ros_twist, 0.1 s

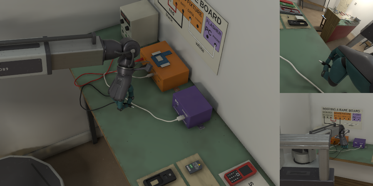R 543 -342 908, 14 -14 -98, -97 -23 -11, 0, tips 18 37 104, 20 56 103, 7 32 70, -8 29 64, -17 31 57. Camera -9 -1044 1994, 44 50 -75, 74 -67 -1

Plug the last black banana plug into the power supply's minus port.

twist: {linear: {x: 0.102, y: 0.202, z: 0.018}, angular: {x: 0.00, y: -0.13, z: 0.49}}
gripper: {position: 0.000}
thumb: {thumb_x: 0.000, thumb_y: 0.000, thumb_z: 0.000}
index: {index_x: 0.000, index_y: 0.000, index_z: 0.000}
middle: {middle_x: 0.000, middle_y: 0.000, middle_z: 0.000}
ring: {ring_x: 0.000, ring_y: 0.000, ring_z: 0.000}
little: {little_x: 0.000, little_y: 0.000, little_z: 0.000}
